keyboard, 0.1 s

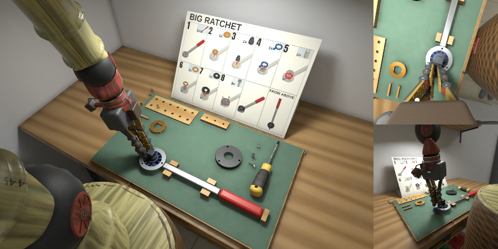R -160 588 437, 19 98 -5, -23 0 -97, 6. Camera 654, -4 75 66, 100 6 0

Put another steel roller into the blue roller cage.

> f2 x6
